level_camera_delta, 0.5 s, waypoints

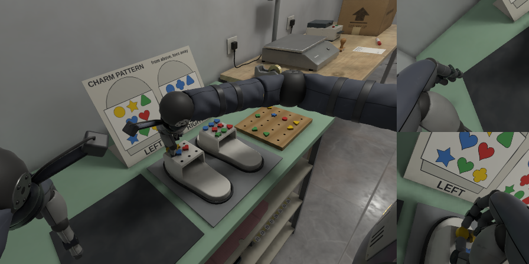R -125 410 489, -1 100 2, -40 -3 91, 6, tips 18 31 107, 18 61 109, 7 44 66, -10 42 59, -22 41 53. L -257 316 204, 0 100 0, 68 0 -73, 96, tips 15 12 123, 21 -103 125, 4 -106 126, -13 -107 121, -28 -104 102. Camera 491, -6 58 81, 100 10 0

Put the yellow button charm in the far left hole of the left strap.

R500506500500500501494t500503498i501496498m500500500r500500501l501499501 L500500500t500499500i500499500m500500500r500500500l500500500
